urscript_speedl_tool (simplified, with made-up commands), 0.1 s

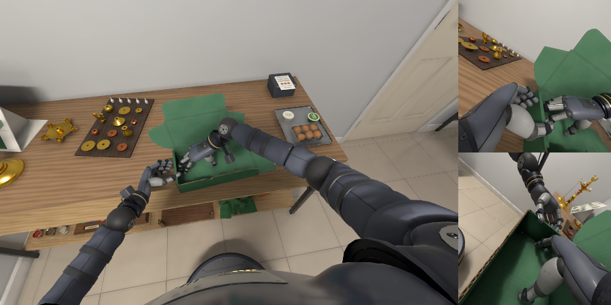R -115 642 377, -8 100 -1, -97 -8 -23, 96, tips 16 -7 123, 21 105 124, 5 121 121, -12 107 122, -28 104 103. L -205 594 338, 78 35 52, 55 1 -83, 51, tips 33 -12 124, 23 -78 125, 4 -79 125, -12 -80 122, -28 -82 109. Base. Head -10 55. Camera 1461, 0 82 57, 100 0 0

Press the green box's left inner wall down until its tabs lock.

right: speedl(in_tool([0.000, 0.000, 0.000, 0.00, 0.00, 0.00]), a=5)
right: rq_move(0)
right: set_thumb([0.000, 0.000, 0.000])
right: set_index([0.000, 0.000, 0.000])
right: set_middle([0.002, -0.029, 0.011])
right: set_ring([0.000, 0.000, 0.000])
right: set_little([0.000, 0.000, 0.000])
left: speedl(in_tool([0.000, 0.000, 0.000, 0.00, 0.00, 0.00]), a=5)
left: rq_move(159)
left: set_thumb([-0.010, 0.001, 0.003])
left: set_index([0.000, 0.000, 0.000])
left: set_middle([0.000, 0.000, 0.000])
left: set_ring([0.000, 0.000, 0.000])
left: set_little([0.000, 0.000, 0.000])
set_base([0.000, 0.000, 0.00])
set_head([0.00, 0.00])
